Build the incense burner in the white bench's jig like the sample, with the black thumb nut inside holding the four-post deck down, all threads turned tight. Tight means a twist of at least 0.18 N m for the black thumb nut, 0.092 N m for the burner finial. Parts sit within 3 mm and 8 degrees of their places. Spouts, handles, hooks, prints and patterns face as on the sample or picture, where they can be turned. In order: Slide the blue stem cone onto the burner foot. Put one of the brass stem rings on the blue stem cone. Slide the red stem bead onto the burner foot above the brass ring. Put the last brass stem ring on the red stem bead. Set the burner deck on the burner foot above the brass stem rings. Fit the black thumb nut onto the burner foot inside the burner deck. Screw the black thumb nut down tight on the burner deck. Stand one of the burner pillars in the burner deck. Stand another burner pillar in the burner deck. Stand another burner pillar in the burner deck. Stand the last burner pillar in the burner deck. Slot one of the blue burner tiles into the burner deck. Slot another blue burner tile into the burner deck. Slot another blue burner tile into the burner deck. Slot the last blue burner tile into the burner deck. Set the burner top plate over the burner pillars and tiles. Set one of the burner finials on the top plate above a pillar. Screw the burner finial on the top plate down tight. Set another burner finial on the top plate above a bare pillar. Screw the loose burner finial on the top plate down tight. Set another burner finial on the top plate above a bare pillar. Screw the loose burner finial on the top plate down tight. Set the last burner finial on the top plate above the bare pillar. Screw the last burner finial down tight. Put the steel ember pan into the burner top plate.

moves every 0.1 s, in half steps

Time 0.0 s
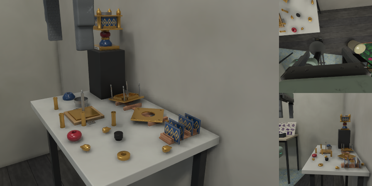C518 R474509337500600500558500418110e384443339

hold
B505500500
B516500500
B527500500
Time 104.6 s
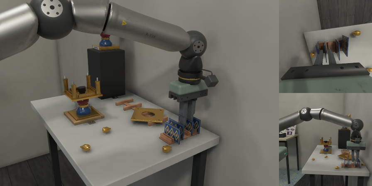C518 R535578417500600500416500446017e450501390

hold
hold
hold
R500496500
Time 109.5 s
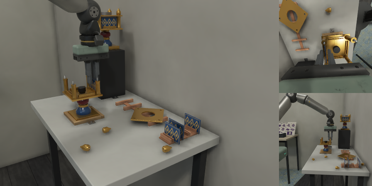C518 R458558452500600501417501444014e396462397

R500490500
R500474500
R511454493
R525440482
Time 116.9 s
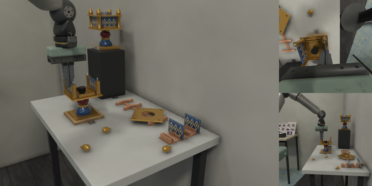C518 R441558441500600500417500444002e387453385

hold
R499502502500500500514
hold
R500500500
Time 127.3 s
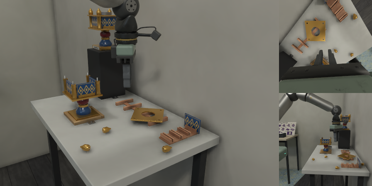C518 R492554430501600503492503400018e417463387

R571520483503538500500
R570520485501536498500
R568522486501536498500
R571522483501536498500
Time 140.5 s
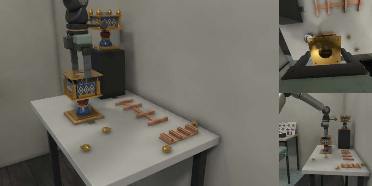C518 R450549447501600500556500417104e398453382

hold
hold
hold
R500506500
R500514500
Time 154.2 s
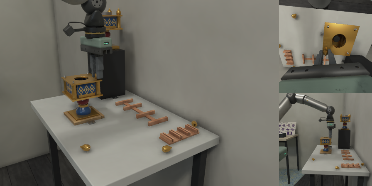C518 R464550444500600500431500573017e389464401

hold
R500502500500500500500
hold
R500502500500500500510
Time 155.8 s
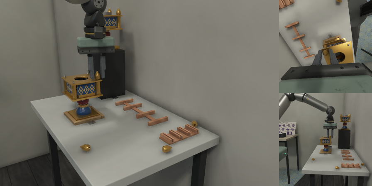C518 R464551444500600500411500454025e396459394

R500500500500396500500
R500500500500396500500
R500500500500398500500
R500500500500398500500
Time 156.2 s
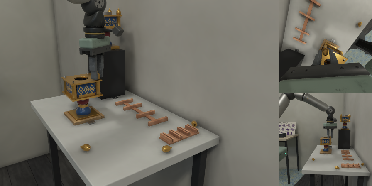C518 R464551444500600500470500405025e400458389

R500500500500396500500
R500500500500396500500
R500500500500396500500
R500500500500396500500
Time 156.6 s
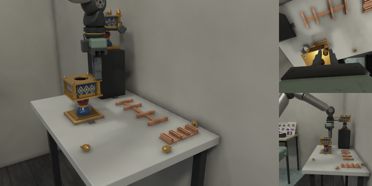C518 R464551444500600500547500412025e404457386

R500500500500398500500
R500500500500398500500e510498490
R500500500500396500500
R500500500500396500500
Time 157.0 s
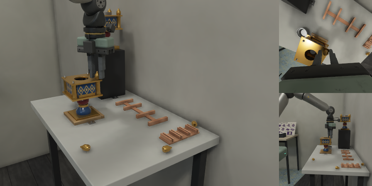C518 R464551444500600500596500470025e407457383

R501500498500396500500
R500500500500396500500
R500500500500396500500
R500500500500396500500
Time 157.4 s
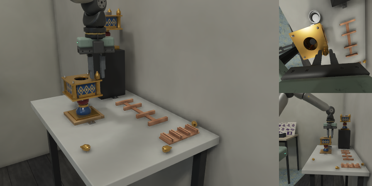C518 R464551444500600500588500547025e411457380

R500500500500396500500
R500500500500398500500
R500500500500398500500
R500500500501396498500
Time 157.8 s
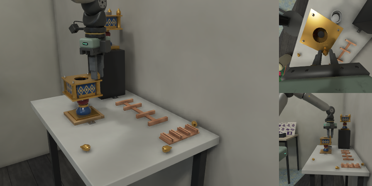C518 R464551444500600500529500596025e415457377

R500500500501396498500
R500500500500396500500
R500500500500396500500e512504492
R500500500500404500500
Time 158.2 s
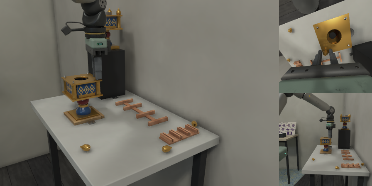C518 R464551444500600500452500588025e418457374

R500500500500440500500
hold
R500500500
hold
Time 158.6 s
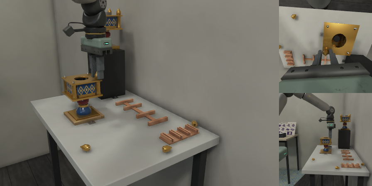C518 R464551444500600500431500572025e419458373

R500500500500500500476
hold
hold
hold
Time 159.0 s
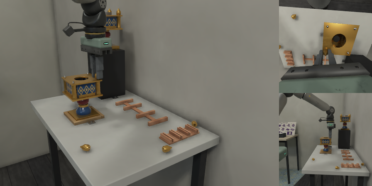C518 R464551444500600500431500572017e419458373

R500500500500508500500
R500500500500544500500
R500500500500582500500
R500500500500600500500
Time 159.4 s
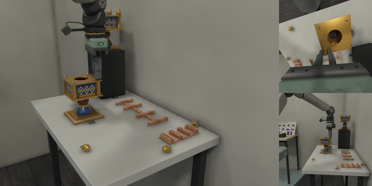C518 R464551444500600500467500594017e418457374

R500500500500604500500
R500500500500604500500
R500500500500604500500
R500500500500604500500
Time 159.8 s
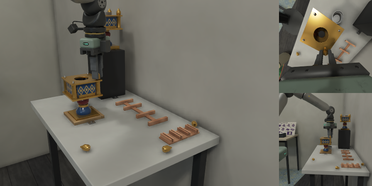C518 R464551444500600500543500590017e414457377

R500500500500604500500
R500500500500604500500
R500500500500604500500
R500500500500602500500
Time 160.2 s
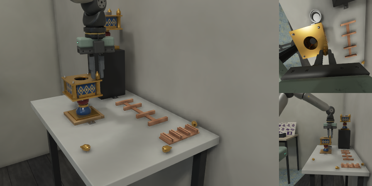C518 R464551444500600500594500533017e411457380

R500500500500604500500
R500500500500604500500
R500500500500604500500
R500500500500604500500e480500518
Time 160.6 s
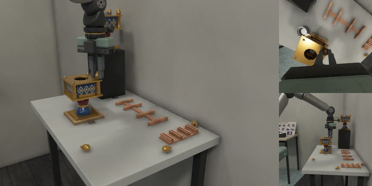C518 R464551444500600500590500456017e408457383

R500500500500604500500
R500500500500604500500
R500500500500604500500
R500500500500604500500
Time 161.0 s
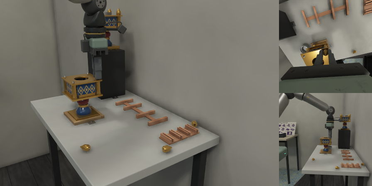C518 R464551444500600500532500405017e404457386

R500500500500604500500
R500500500500602500500
R500500500500602500500
R500500500500604500500
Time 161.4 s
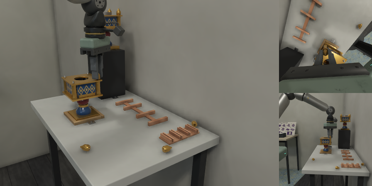C518 R464551444500600500456500410017e400458390

R500500500500604500500e477508522
R500500500500604500500
R500500500500604500500
R500500500500604500500
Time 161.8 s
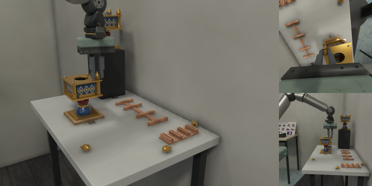C518 R464551444500600500405500468017e396460394

R500500500500604500500
R500500500500604500500
R500500500500602500500
R500500500500602500500
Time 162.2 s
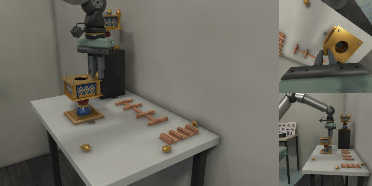C518 R464551444500600501410500544017e392462398

R500500500500596500500
R500500500500560500500
R500500500500522500500
hold
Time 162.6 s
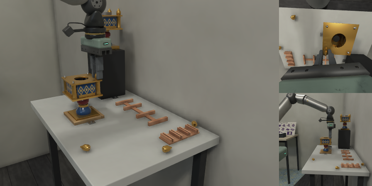C518 R464551444500600501433500574017e389464401

hold
R500500500500498500510
R500500500500500500508
hold
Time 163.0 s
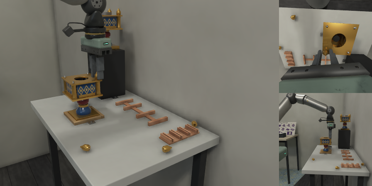C518 R464551444500600501433500574025e389464401

hold
R500500500500492500500
R500500500500456500500
R500500500500416500500
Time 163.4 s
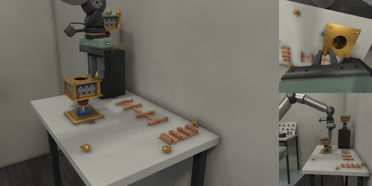C518 R464551444500600500418500557025e390463400

R501500498500400500500
R500500500498396499500
R500500500498396499500
R500500500500396500500e516492484
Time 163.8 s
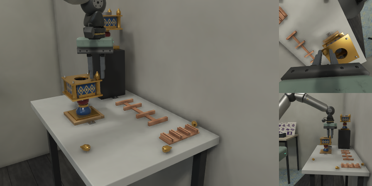C518 R464551444500600500402500482025e394460395

R500500500500396500500
R500500500500396500500
R500500500500398500500
R500500500500398500500
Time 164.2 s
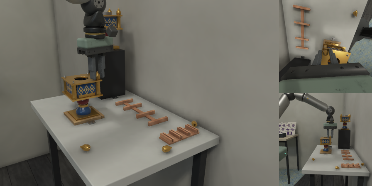C518 R464551444501600500443501418025e398458391

R500500500500396500500
R500500500500396500500
R500500500500396500500
R500500500499396502500
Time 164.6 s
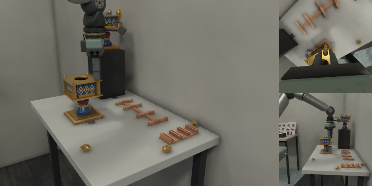C518 R464551444500600500519500402025e402457387

R500500500500396500500
R500500500500398500500
R500500500500398500500
R500500500500396500500
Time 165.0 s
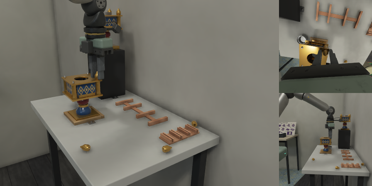C518 R464551444500600500583500444025e406457384

R500500500500396500500
R500500500500396500500
R500500500500396500500e510500490
R500500500500396500500
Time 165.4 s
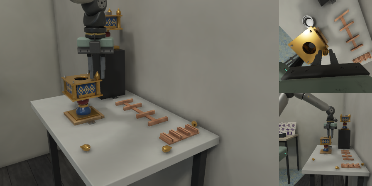C518 R464551444500600500598500520025e409457381

R500500500500396500500
R501500498500398500500
R500500500501398498500
R500500500501396498500
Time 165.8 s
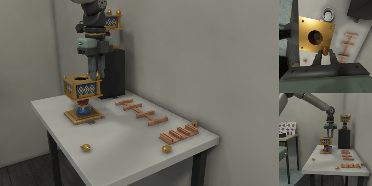C518 R464551444500600500556500583025e413457378

R500500500500396500500
R500500500500396500500
R500500500500396500500
R498500499500396500500
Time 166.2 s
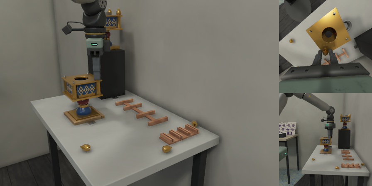C518 R464551444500600500480500598025e417457375

R500500500500398500500
R500500500500404500500
R500500500500440500500
R500500500500480500500
